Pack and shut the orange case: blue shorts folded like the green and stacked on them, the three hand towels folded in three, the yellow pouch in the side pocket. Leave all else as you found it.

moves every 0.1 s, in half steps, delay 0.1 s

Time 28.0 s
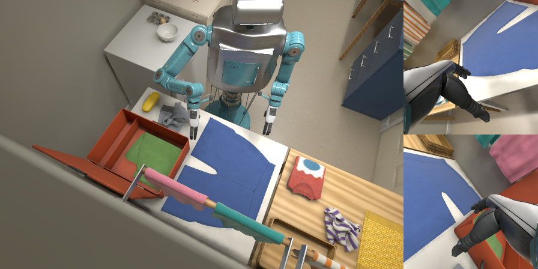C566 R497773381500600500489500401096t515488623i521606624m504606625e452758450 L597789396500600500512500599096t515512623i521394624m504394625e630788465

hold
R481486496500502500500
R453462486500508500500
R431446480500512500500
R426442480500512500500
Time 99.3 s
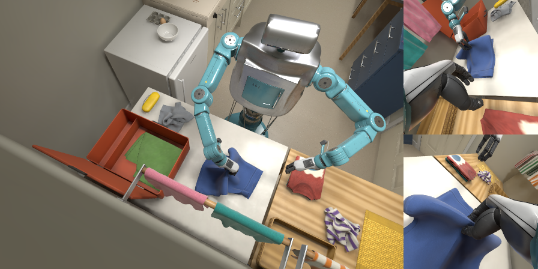C566 R543790329500600500590500457003t515530625i521547625m502548625e504735406 L622775326500600500599500517050t515486624i521420626m504421625e703735370

R499452501t504535486
R499452501e487472499
R499450501
R500450503
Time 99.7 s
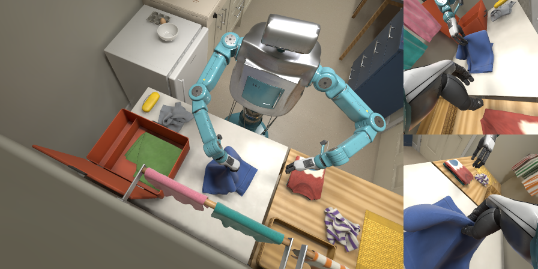C566 R542780330500600500590500457003t515530625i521547625m506549626e501730406 L622775326500600500599500517050t515486624i521420626m504421625e703735370

R500452503
R499454504
R499456504
R499456504
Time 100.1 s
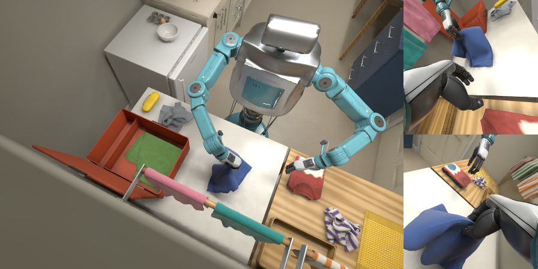C566 R542770330500600500590500457003t515530625i521548625m506549626e500726406 L622775326500600500599500517050t515486624i521420626m504421625e703735370

R500456503
R499456501
R500454503
R499456504
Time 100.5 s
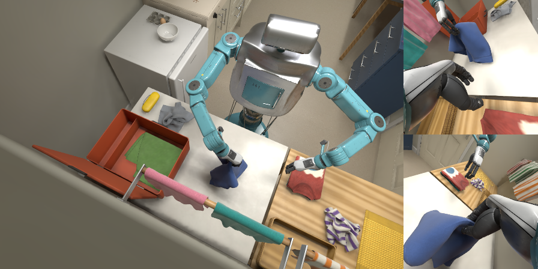C566 R542762331500600500590500457003t515530625i521548625m506549626e499722406 L622775326500600500599500517050t515486624i521420626m504421625e703735370

R499454504e496472499
R499458504e496474502
R499472501e499484501
Re501492499
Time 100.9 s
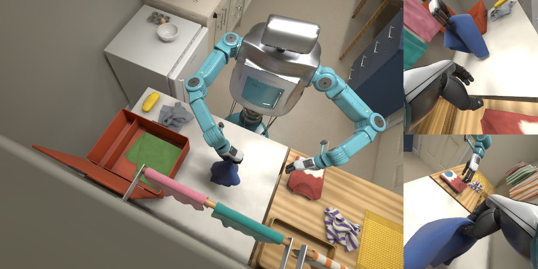C566 R542753332500600500590500457003t515530625i521548625m506549626e498717406 L622775326500600500599500517050t515486624i521420626m504421625e703735370

hold
hold
hold
hold
